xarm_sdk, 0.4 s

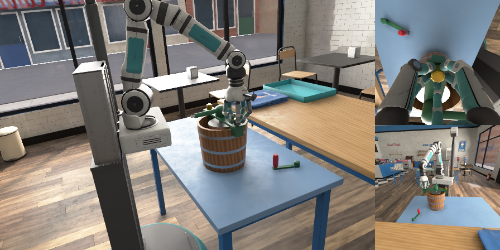R 453 -100 987, 0 0 -100, -80 59 0, 27, tips 0 -21 147, 20 -6 147, 13 19 146, -13 17 147, -20 -6 147. Base. Camera 38 -1109 1412, 18 91 -37, 97 -23 -10
arm.set_servo_cartesian([452.7, -100.5, 987.3, 180.0, -0.2, -126.5])
arm.set_gripper_position(147)
arm.move_thumb(0.0, -20.8, 146.8)
arm.move_index(19.9, -6.5, 147.2)
arm.move_middle(13.4, 18.6, 146.3)
arm.move_ring(-12.5, 17.3, 146.7)
arm.move_little(-19.6, -6.2, 146.9)
base.move(0.0, 0.0, 0.0)

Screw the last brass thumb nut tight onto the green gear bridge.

arm.set_servo_cartesian([452.7, -100.1, 987.8, 180.2, 0.0, -175.0])
arm.set_gripper_position(41)
arm.move_thumb(0.0, -8.3, 140.9)
arm.move_index(2.1, 0.2, 137.0)
arm.move_middle(3.6, 5.3, 138.1)
arm.move_ring(-2.6, 3.0, 137.9)
arm.move_little(-2.4, -1.4, 137.5)
base.move(0.0, -0.1, 0.0)
